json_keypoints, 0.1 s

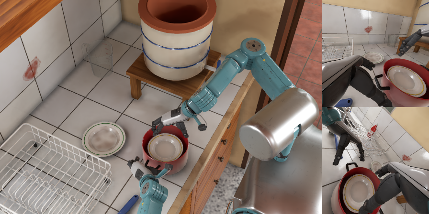R 462 -88 1040, 3 1 -100, 91 41 4, 96, tips 15 -12 123, 21 106 124, 4 106 125. L 476 44 987, -1 -70 -72, -100 1 0, 96, tips 15 12 123, 21 -106 124, 4 -106 125. Camera 47 723 2270, 32 -56 -76, -88 -48 -1
{"right": {"points": [458.3, -89.6, 1159.8, 409.4, -111.4, 1037.7, 515.3, -64.3, 1042.0], "thumb": [15.1, -12.1, 123.1], "index": [21.2, 105.7, 124.2], "middle": [4.1, 106.3, 125.3]}, "left": {"points": [477.1, 127.8, 1073.2, 418.5, 44.8, 987.0, 534.5, 43.9, 987.0], "thumb": [15.1, 12.0, 123.1], "index": [21.2, -105.7, 124.2], "middle": [4.1, -106.2, 125.3]}}

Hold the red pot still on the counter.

{"right": {"points": [464.2, -86.8, 1140.2, 412.2, -109.9, 1019.7, 518.2, -62.8, 1020.7], "thumb": [15.0, -12.0, 123.1], "index": [21.2, 105.6, 124.3]}, "left": {"points": [477.1, 127.8, 1073.1, 418.5, 44.7, 986.9, 534.5, 43.8, 986.9], "thumb": [15.1, 11.9, 123.1], "index": [21.2, -105.6, 124.3], "middle": [4.1, -106.1, 125.3]}}
